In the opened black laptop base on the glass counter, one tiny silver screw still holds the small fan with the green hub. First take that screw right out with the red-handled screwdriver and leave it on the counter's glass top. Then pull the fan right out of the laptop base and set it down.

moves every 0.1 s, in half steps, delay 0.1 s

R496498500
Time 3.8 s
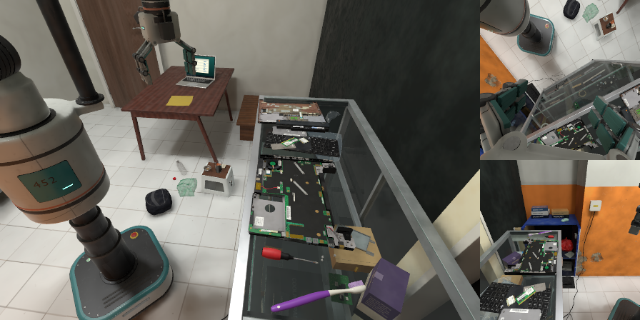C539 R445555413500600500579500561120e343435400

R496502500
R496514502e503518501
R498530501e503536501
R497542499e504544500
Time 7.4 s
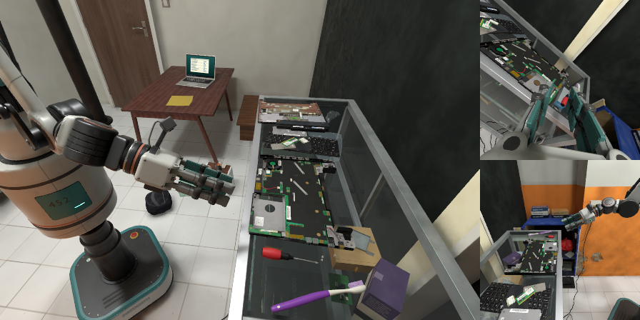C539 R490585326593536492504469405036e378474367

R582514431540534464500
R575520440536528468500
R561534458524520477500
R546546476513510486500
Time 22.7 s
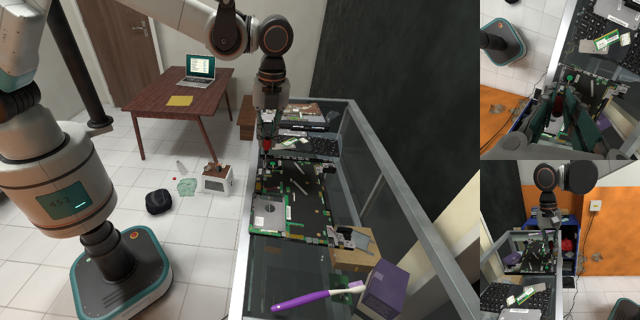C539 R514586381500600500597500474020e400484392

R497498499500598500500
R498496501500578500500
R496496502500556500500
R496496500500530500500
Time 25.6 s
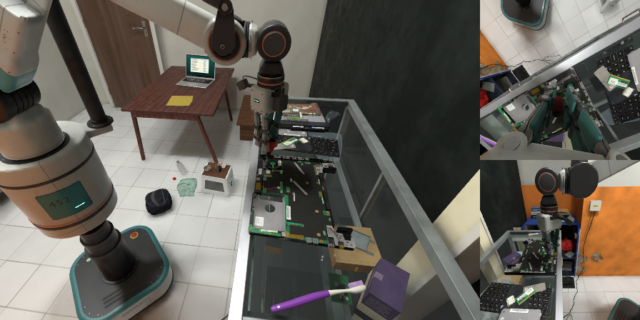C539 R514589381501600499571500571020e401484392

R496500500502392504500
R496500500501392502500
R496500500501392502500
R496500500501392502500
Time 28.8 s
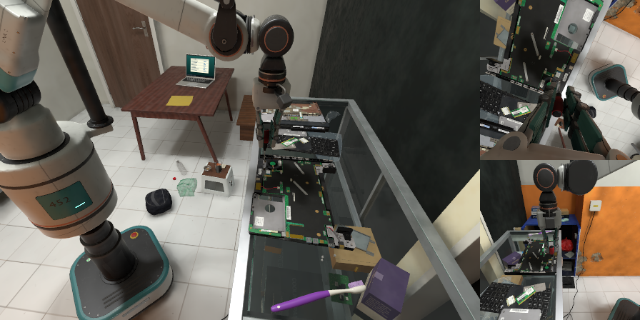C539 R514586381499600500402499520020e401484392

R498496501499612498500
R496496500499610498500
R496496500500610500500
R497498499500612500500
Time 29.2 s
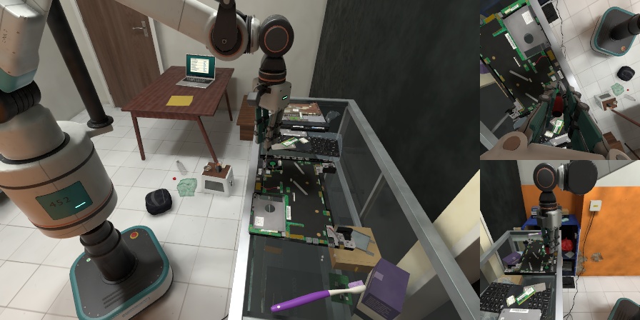C539 R514586381500600500441500581020e400484392

R498498501500612500500
R496496502500610500500
R496496500499610498500
R497496499499612498500
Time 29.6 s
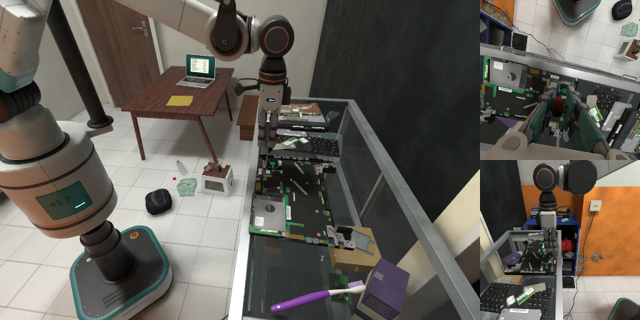C539 R514586381499600500533500594020e400484392

R498496501502612499500
R496496502502610499500
R496496500499610498500
R496496500499610498500
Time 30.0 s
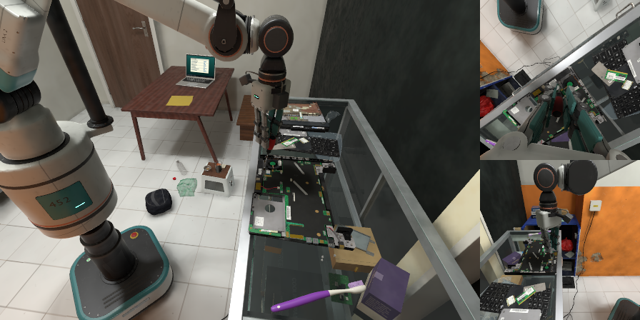C539 R514586381500600501588500547020e400484392

R496496500500612500500
R497496499500610500500
R498496501500606500500
R496496502500600500500
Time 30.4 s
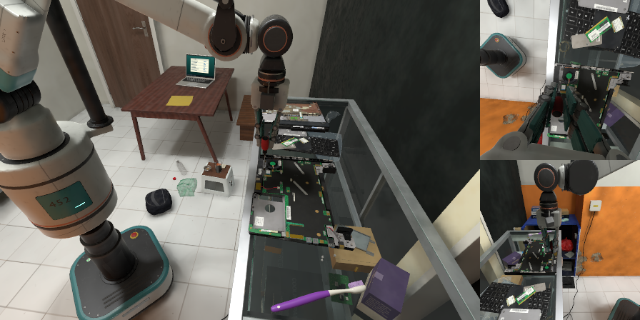C539 R514586381500600500589500455020e400484392

R496496500499578498500
R496496500499556498500
R496496500500530500500
hold
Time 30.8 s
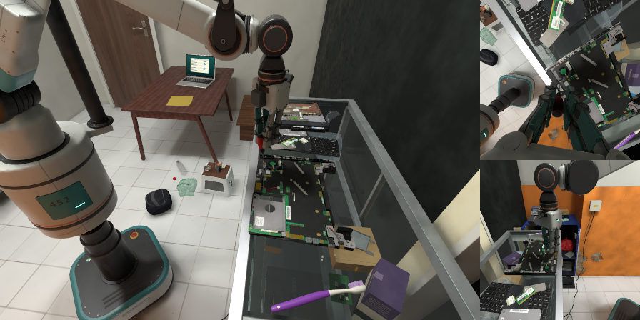C539 R514586381500600499556499417020e400484392

R498498501
R498498501500500500500
hold
R498500501
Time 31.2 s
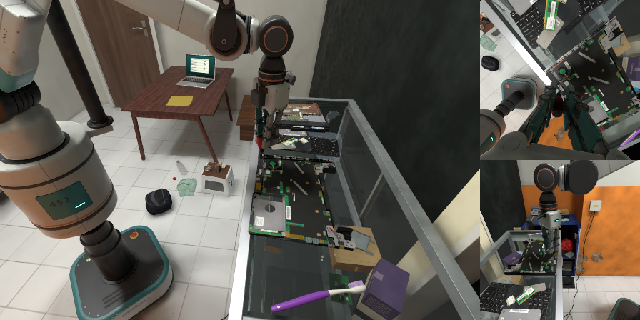C539 R514586381500600500553500415020e400484392

R501504502
R501506502
R498506501
R496502500
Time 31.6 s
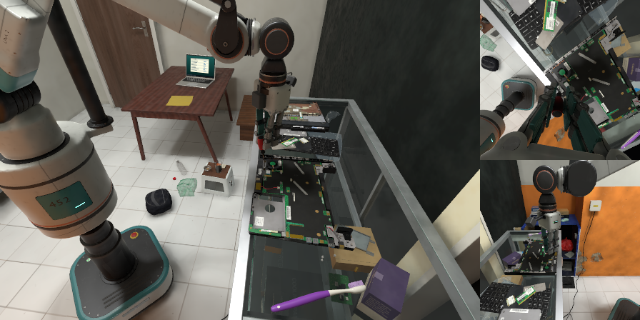C539 R515588381500600500553500415020e402485392

R496500500500494500500
R496502500500482500500
R496502502500468500500
R496502502500448500500
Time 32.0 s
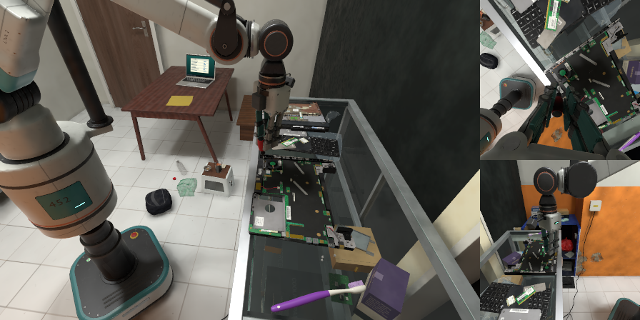C539 R514588381500600499558499418020e401485392

R496502502500430500500
R496502502501412502500
R496502502501398502500
R496502502501392502500
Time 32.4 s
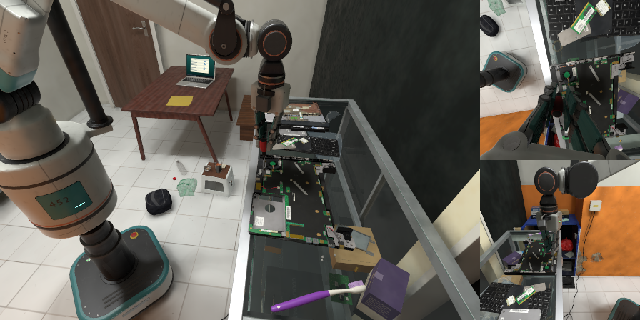C539 R514588381500600499590499457020e401485392

R496502502502392499500
R494502501503392501500
R496502500501392502500
R496502500501392502500
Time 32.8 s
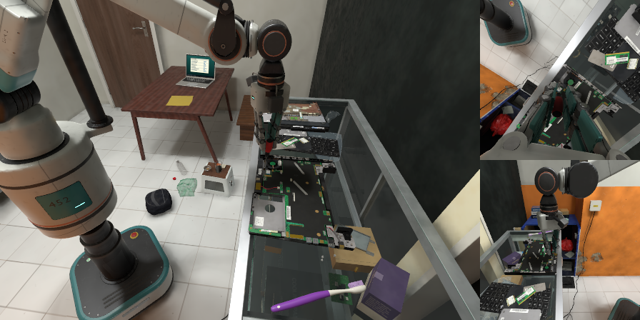C539 R514588381501600500589499546020e401484392

R496502500501392502500
R496502500500392500500
R496502500500392500500
R496502500501392502500
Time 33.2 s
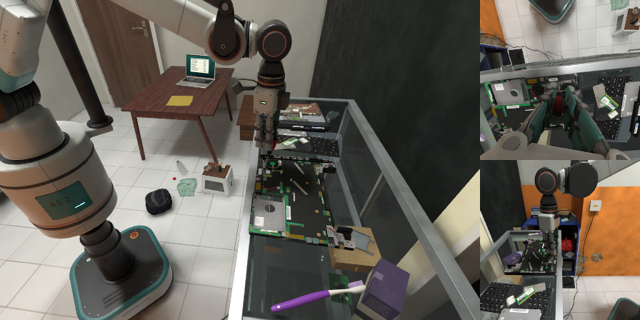C539 R514588381501600500536500593020e401484392

R497502499501392502500
R497502499501392502500
R497502499501392502500
R497502499500392500500
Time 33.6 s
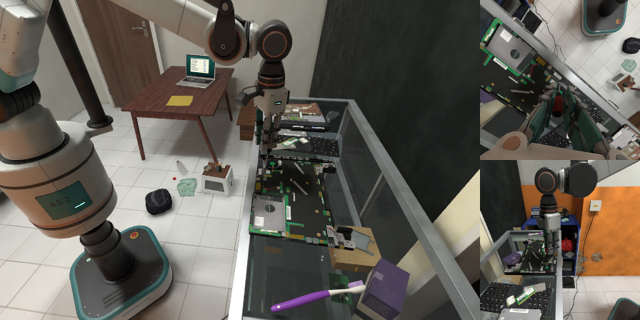C539 R514588381500600501448499585020e401485391

R497502499500392500500
R498502501498392501500
R498502501498392501500
R498502501500392500500
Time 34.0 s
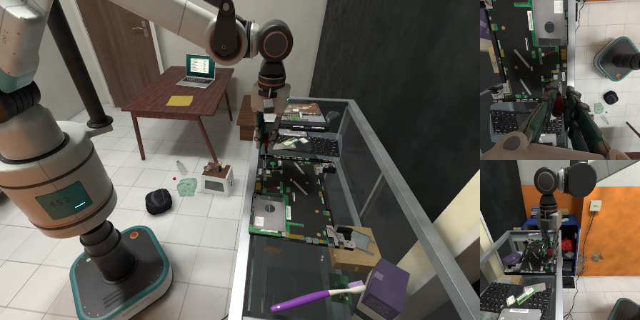C539 R514588381500600500402500520020e402485392

R497502499500394500500
R498502501500404500500
R498502501500418500500
R498502501500438500500
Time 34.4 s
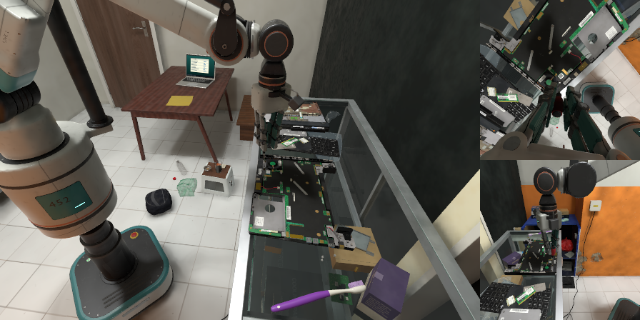C539 R514588381500600500415500447020e402485392

R498502501500456500500
R498502501500476500500
hold
R498502501499498498500
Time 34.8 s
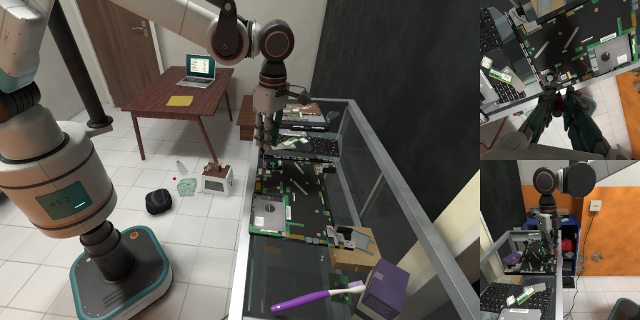C539 R515588381499600500432500426020e402485392

hold
hold
R498496501
R496490502500500500500
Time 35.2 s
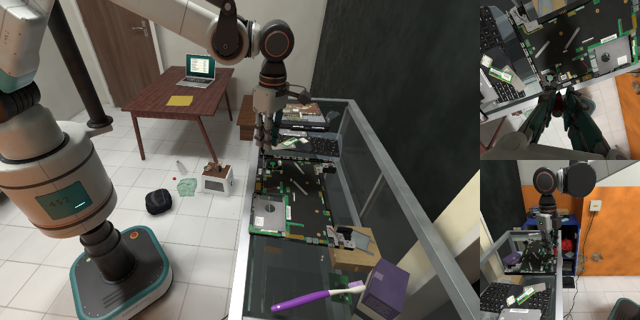C539 R515588381499600500433499426020e402485392

R494486501500502500500
R494484501500508500500
R496488500500522500500
R497492499500540500500
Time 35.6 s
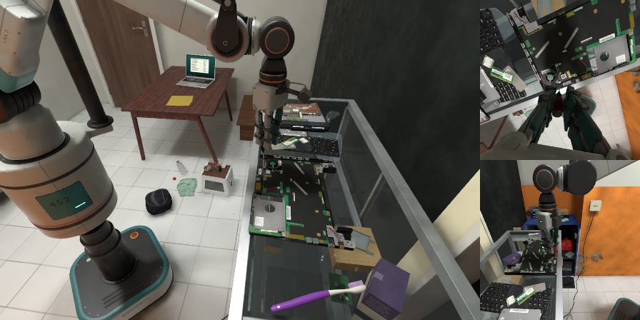C539 R514586381499600500429499429020e401484392

R497496499499566498500
R496496500499590498500
R496496502500602500500
R496496502500608500500
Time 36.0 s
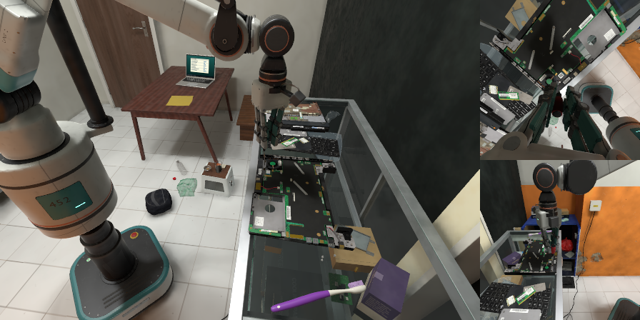C539 R514586381500600500402500478020e401484392

R496498500500610500500
R496496500500610500500
R496496500500610500500
R496496502499612498500
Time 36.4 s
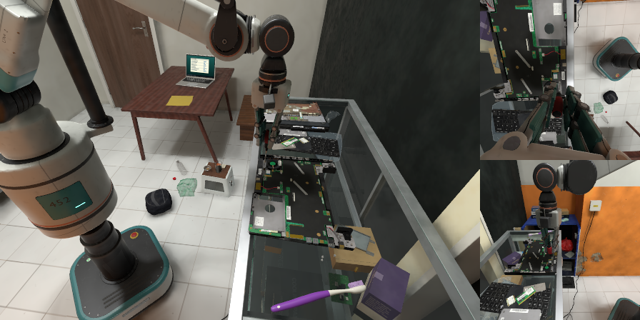C539 R514586381499600500413499549020e401484392

R496496502499612498500
R496496502500610500500
R496496502502610499500
R496498502500612500500
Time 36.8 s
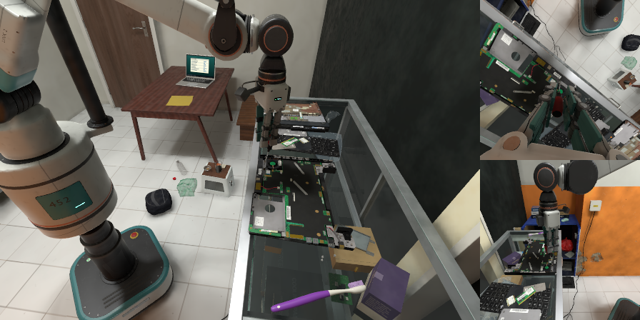C539 R514586381500600500491500600020e400484392

R496496502500612500500
R498496501499610498500
R498496501499610498500
R496496502500612500500
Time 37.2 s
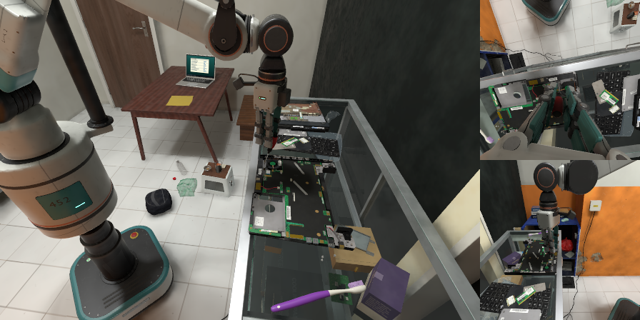C539 R514586381500600500561500579020e400484392

R498496501502612499500
R498498501501612497500
R497496499500612500500
R497496499500610500500
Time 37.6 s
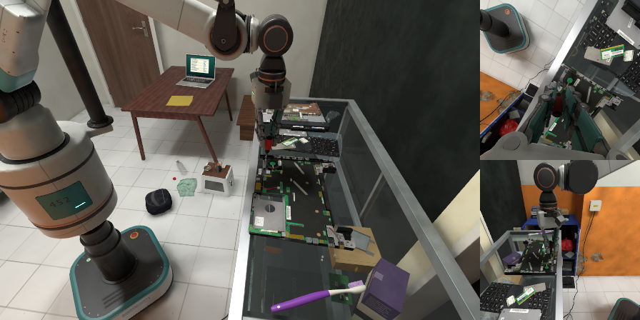C539 R514586381501600500600499495020e400484392

R498496501500606500500
R498496501499598498500
R497496499499578498500
R497496499500556500500
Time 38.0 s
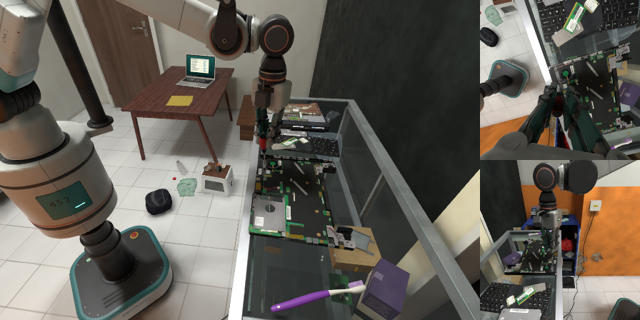C539 R515586381500600499568499427020e400484392

R497496499500530500500
hold
hold
R494502501500500500500
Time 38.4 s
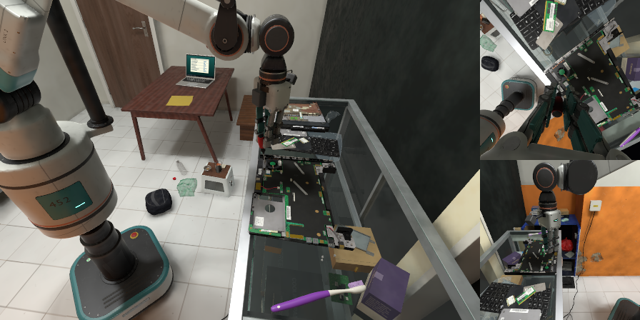C539 R515586381500600499553499415020e401484392

R494506501
R496508500
R497506499
R497502499500498500500
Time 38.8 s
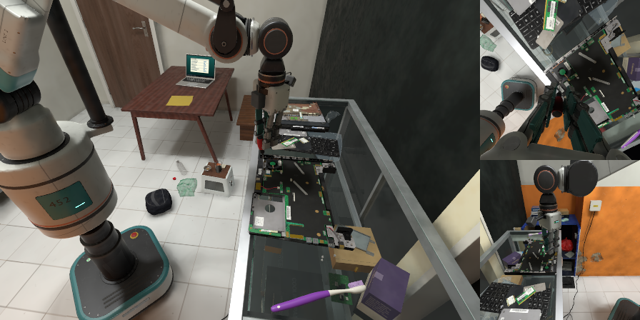C539 R514588381500600500552500415020e401484392

R496500500500494500500
R496500502500484500500
R496500502500470500500
R498500501500448500500
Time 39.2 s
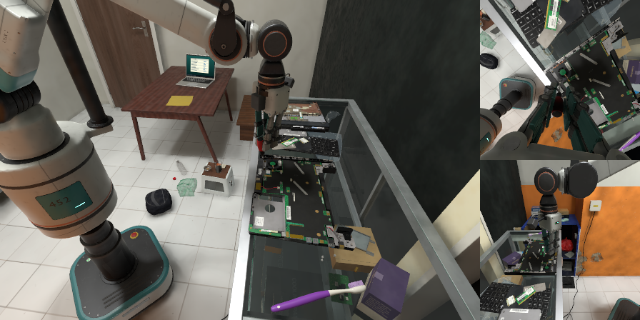C539 R514588381500600499560499420020e401485392

R498500501500428500500
R497500504500410500500
R497500504500398500500
R496500502501394502500
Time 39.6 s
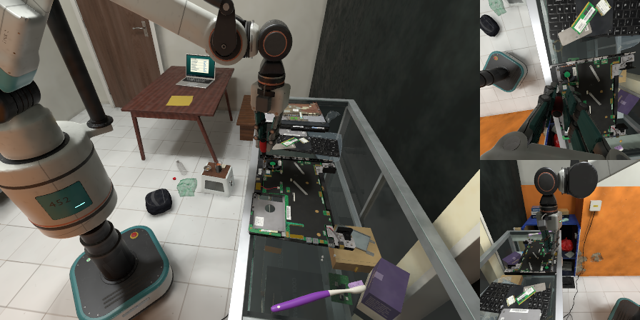C539 R514588381500600499594499467020e401485392

R496500502503392501500
R496500502503392501500
R495500503503392501500
R495500503501392502500
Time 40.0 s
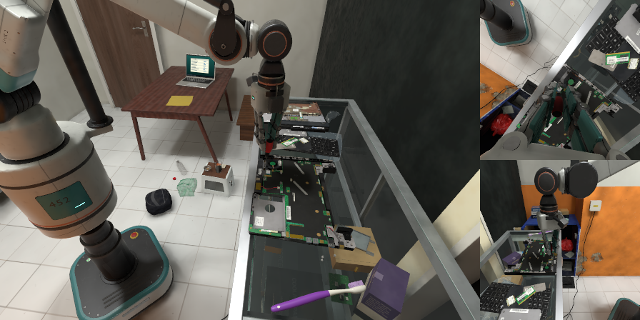C539 R514588381500600499593500537020e401485392

R495500503501392502500
R494500501503392501500
R496500500503392501500
R496500500501392502500
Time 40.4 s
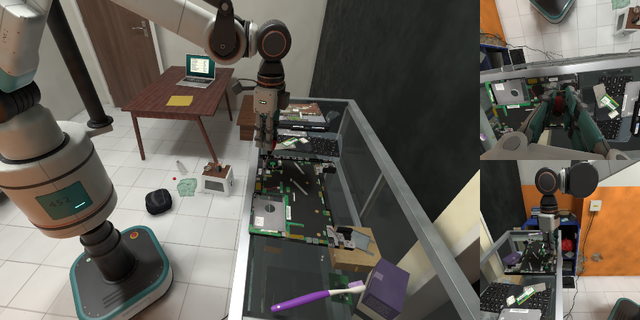C539 R514588381501600500537500593020e401484392

R496500502499392503500
R496500500499392503500
R496500500501392502500
R497500499501392502500
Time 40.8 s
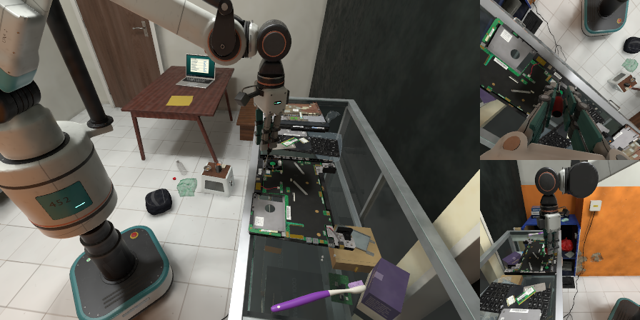C539 R514588381501600500457501590020e401484392

R497500499499392503500
R498500501499392503500
R498500501499392503500
R496500500498392501500
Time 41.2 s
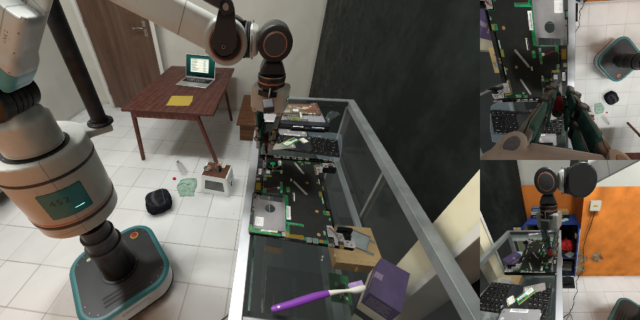C539 R514588381500600500405500530020e401485392

R496500500500394500500
R497500499500404500500
R498500501499418503500
R498500501498436501500
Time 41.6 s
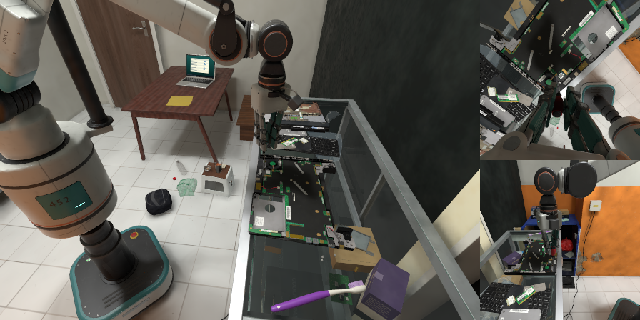C539 R514588381500600500411500454020e401485392

R496500502500456500500
R496500500500476500500
hold
hold
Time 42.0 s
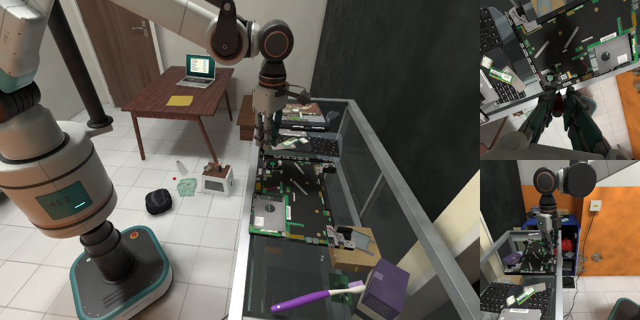C539 R514588381500600500433500426020e401485392

R496496502
R495490503
R495486503500502500500
R496484500500508500500
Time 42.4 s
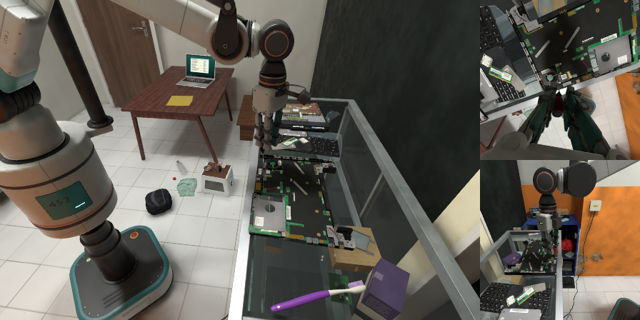C539 R514588381499600500433499426020e401484392

R497488499499522498500
R497494499499540498500
R496496502500566500500
R496496502500588500500
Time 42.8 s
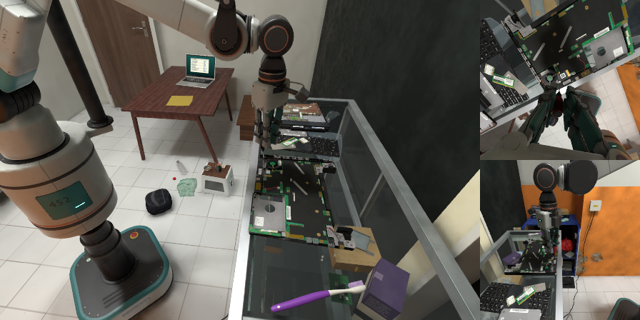C539 R514586381500600500421500439020e400484392

R496496500500602500500
R496496500500608500500
R497496499500610500500
R498496501499612498500
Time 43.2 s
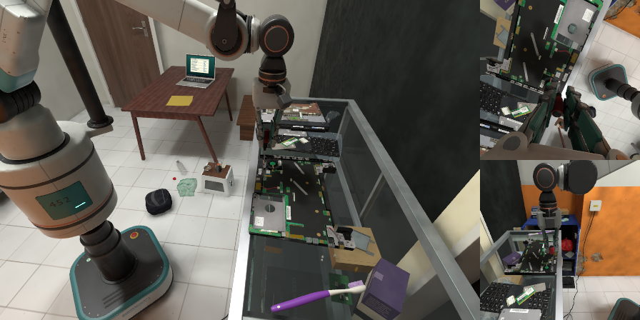C539 R514586381499600500402499519020e401484392

R498496501499612498500
R496496502500610500500
R496496500500610500500
R497498499500612500500
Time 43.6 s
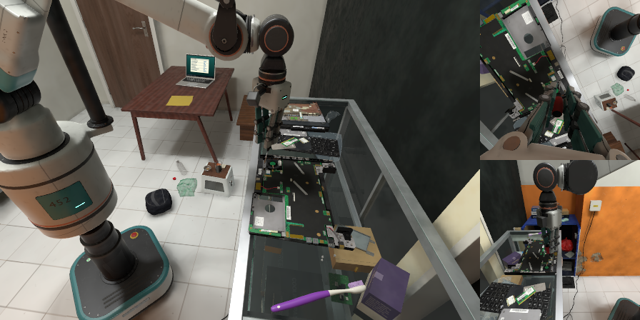C539 R514586381499600500441500581020e401484392

R496496502502612499500
R496496502499610498500
R496496500499610498500
R498496501500612500500
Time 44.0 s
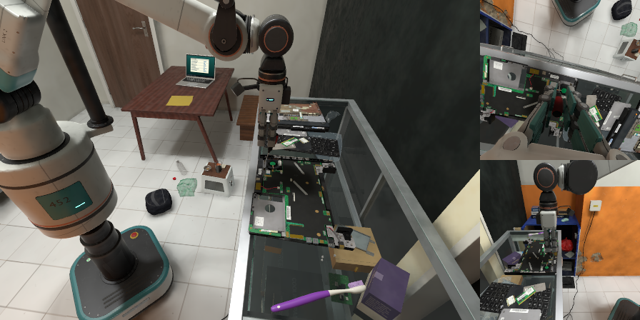C539 R514586381500600500523500597020e400484392

R497496499500612500500
R497498499500610500500
R496496502501610497500
R496496502499612498500
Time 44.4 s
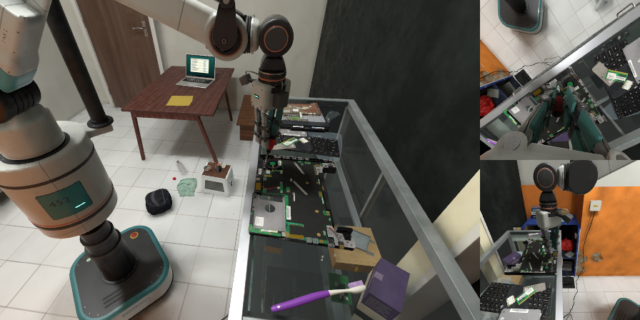C539 R514586381500600500588500547020e400484392

R496496500500612500500
R497496499500610500500
R497496499500606500500
R498496501499598498500
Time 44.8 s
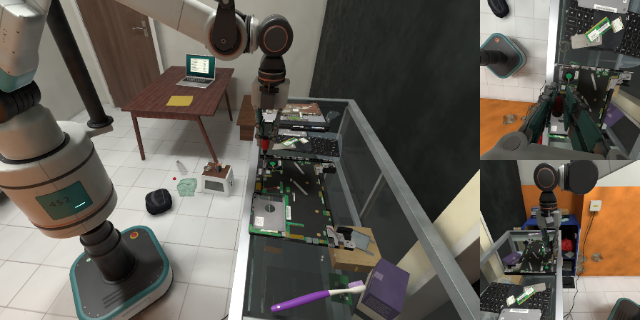C539 R514586381500600500589500455020e400484392

R496496502499578498500
R496496500500556500500
R497496499500530500500
R497498499500510500500
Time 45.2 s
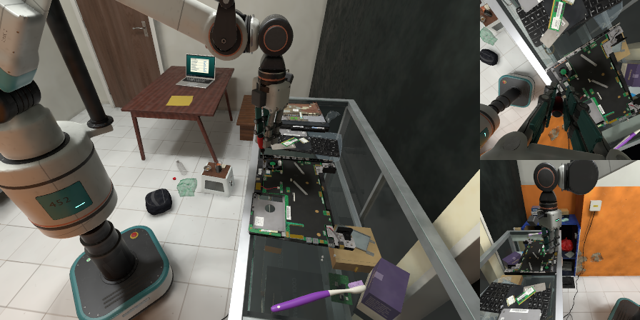C539 R514586381500600499556500417020e400484392

hold
R496496502
hold
hold
R497502499
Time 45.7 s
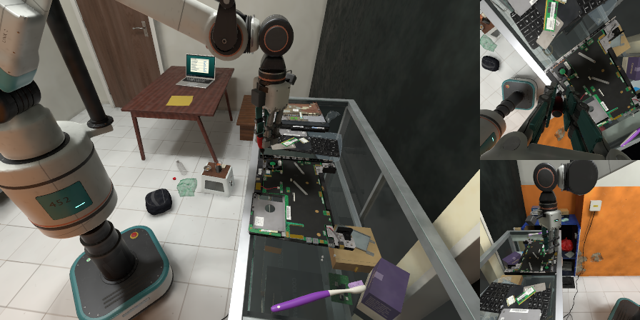C539 R514586381500600499552500415020e400484392

R497506499
R498506501
R498504501
R496502500500498500500
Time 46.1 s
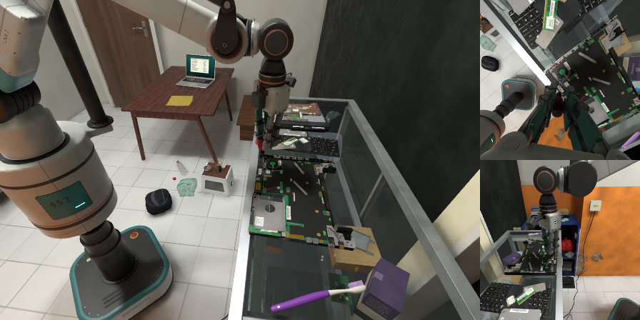C539 R514588381500600500552500415020e401485392

R496500500500494500500
R496500502500482500500
R498500501500468500500
R498500501500450500500
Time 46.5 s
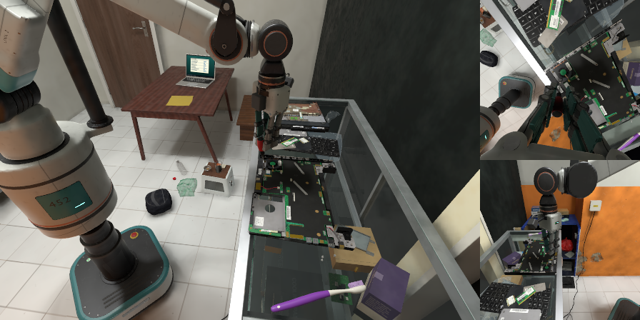C539 R514588381500600499561500421020e401485392

R498500501500430500500
R499500503502410499500
R497500504502398499500
R496500502502394499500
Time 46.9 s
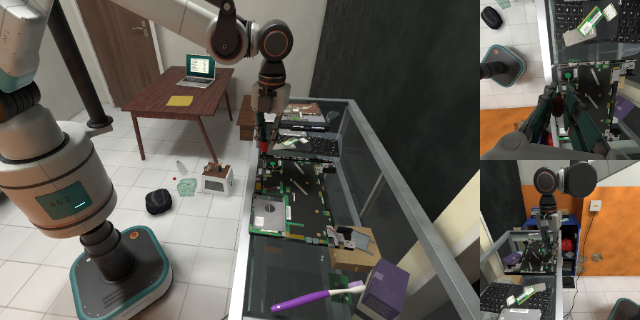C539 R514588381500600500594500467020e401485392

R496500502502392499500
R496500502502392499500
R496500502500392500500
R496500502500392500500
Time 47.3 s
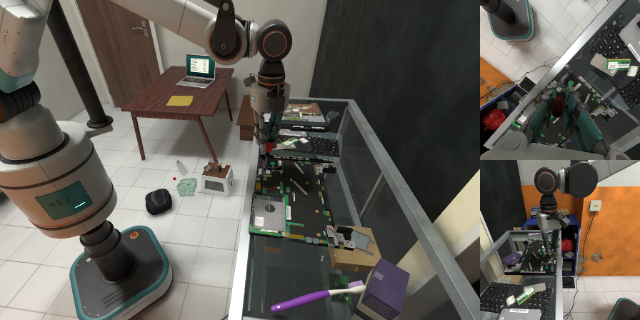C539 R514588381500600500589500546020e401485392

R496500502503392501500
R496500500503392501500
R496500500501392502500
R496500502501392502500
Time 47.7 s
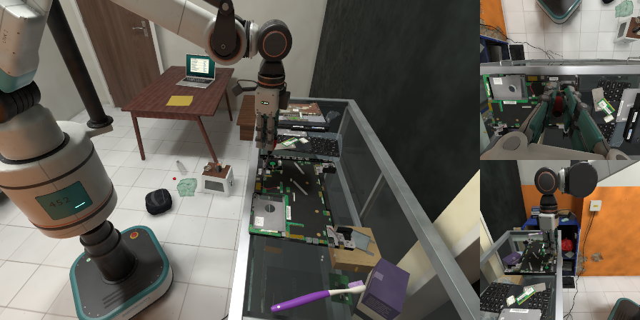C539 R514588381500600500527500596020e401484392

R496500502501392502500
R496500500501392502500
R496500500501392502500
R496500500501392502500
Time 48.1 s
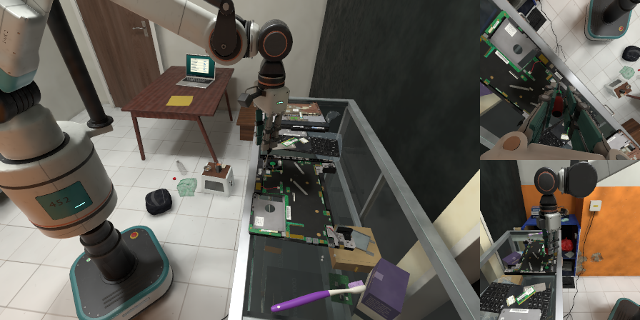C539 R514588381500600500448500585020e401485392

R496500500501392502500
R497500499501392502500
R498500501499392503500
R498500501498392501500
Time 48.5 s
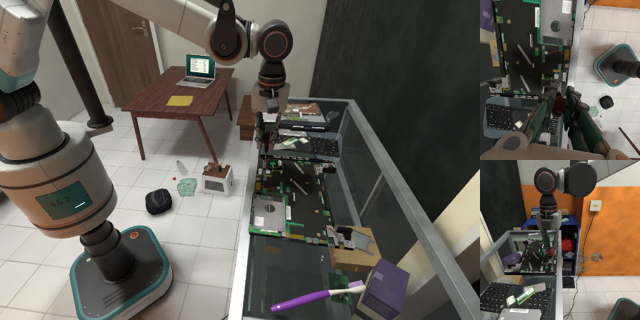C539 R514588381500600500400500509020e401485392

R498500501500394500500
R497500499500404500500
R497500499500418500500
R498500501500438500500
